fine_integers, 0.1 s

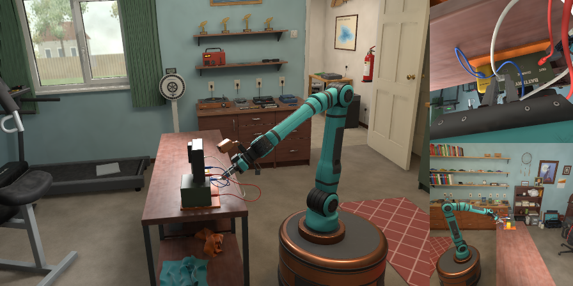R 625 195 89, 80 -4 -60, 5 100 0, 16. Base. Camera 769 1656 734, -7 -95 -31, -99 9 -5
62451,19519,8937,579,22160,-273,1580,0,0,0

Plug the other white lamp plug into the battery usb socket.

64979,20243,6693,584,22110,-227,0,-6,0,1
